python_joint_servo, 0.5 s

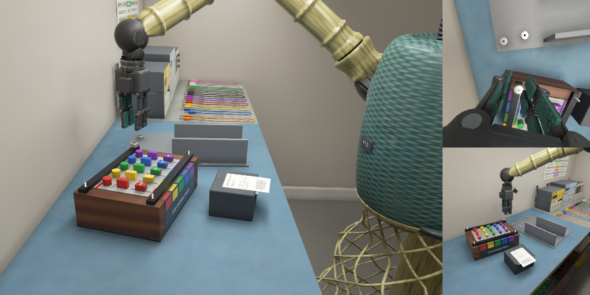R joints 134 17 33 86 -40 -62 150, 834 -118 171, 1 0 -100, -91 42 -1, 29. Torso joints 573. Base. Camera 708 902 511, -11 -92 -38, -99 10 4
arm.servo_j([2.331, 0.289, 0.580, 1.506, -0.691, -1.089, 2.617])
arm.gripper.move(0.029)
torso.move(0.573)
base.move(0.000, 0.000, 0.000)

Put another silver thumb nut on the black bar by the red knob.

arm.servo_j([2.304, 0.500, 0.630, 1.503, -0.849, -1.181, 1.966])
torso.move(0.571)
